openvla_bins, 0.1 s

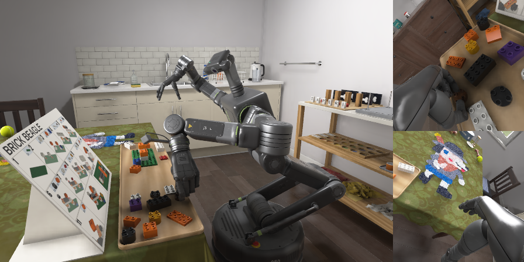R -159 -192 1430, 2 96 27, -99 6 -12, 96, tips 15 -12 123, 21 106 124, 4 106 125, -13 107 122, -28 104 102. L -48 203 746, 2 96 27, -25 -25 93, 9, tips 17 -28 106, 18 -61 108, 6 -43 74, -10 -40 66, -21 -39 60. Base. Camera 403, -2 -96 -27

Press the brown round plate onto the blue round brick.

128 128 128 128 128 128 255 128 128 128 128 128 128 128 128 128 128 128 128 128 128 128 128 128 128 128 128 128 9 128 127 128 128 129 128 128 128 128 128 128 128 128 128 128 128 128 128
